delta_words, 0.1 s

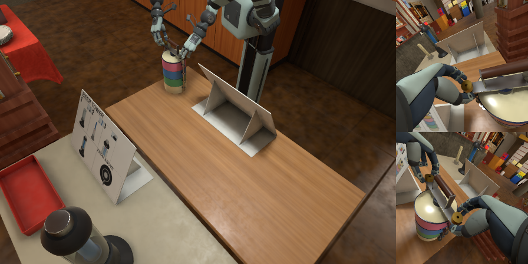R -156 727 1190, 34 93 -15, -38 -1 -92, 33, tips 13 17 104, 20 62 105, 5 62 105, -8 34 56. L -52 729 1078, -36 92 13, 39 2 92, 32, tips 13 -17 105, 20 -62 105, 5 -61 105, -8 -34 56. Base. Camera 979, 2 77 63, 100 -2 0

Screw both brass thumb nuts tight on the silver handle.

R down 1 tipaway 0 close 5t500503500i500496500m500496500r500500500 L away 1 tipaway 1 close 4t500496500i500502501m500503501r500500500 B500500500
